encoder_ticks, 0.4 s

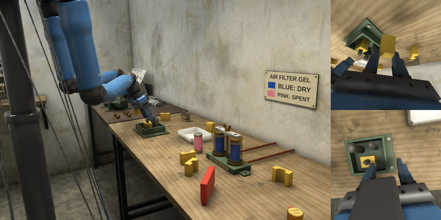R joints -42 3 96 -17 -83 45, 451 28 109, 40 -4 -92, -6 -100 2, 54. L joints 19 -1 101 30 -88 -70, 485 233 127, 33 -42 -84, 80 60 2, 34. Torso joints 845. Base. Camera -126 -1165 451, 48 84 -23, 86 -51 -5
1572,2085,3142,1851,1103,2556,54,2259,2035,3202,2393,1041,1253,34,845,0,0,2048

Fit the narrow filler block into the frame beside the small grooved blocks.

1741,1999,3262,1935,1058,2315,45,2155,2063,3216,2406,950,1206,0,845,0,0,2048
